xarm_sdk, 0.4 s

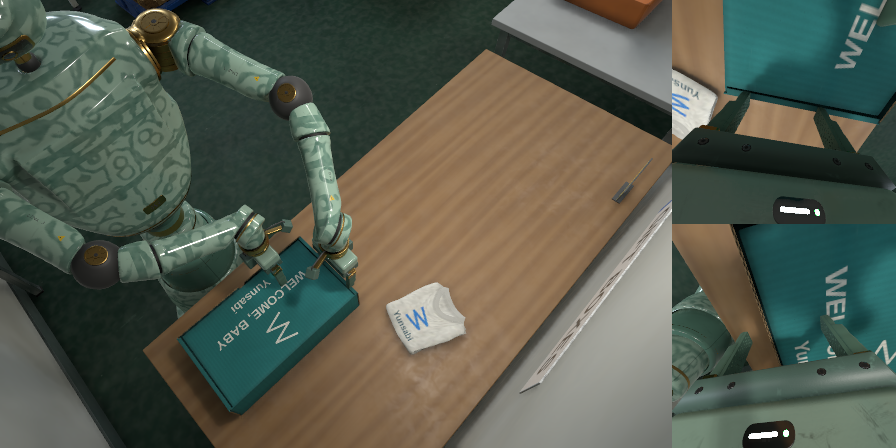R 416 102 99, 8 -1 -100, 100 -5 8, 96. L 551 213 108, 0 -5 -100, -100 6 0, 90. Base. Camera 914 -32 1128, -39 29 -87, 71 70 -9
right.set_servo_cartesian([416.2, 101.7, 98.6, 175.2, 0.2, 87.2])
right.set_gripper_position(744)
left.set_servo_cartesian([551.0, 213.4, 107.5, -179.9, -3.1, -93.4])
left.set_gripper_position(695)
base.move(0.0, 0.0, 0.0)

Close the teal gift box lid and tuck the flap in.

right.set_servo_cartesian([416.9, 101.7, 105.1, 175.5, 0.2, 87.2])
left.set_servo_cartesian([551.3, 213.7, 100.1, -179.6, -3.0, -93.4])
left.set_gripper_position(693)
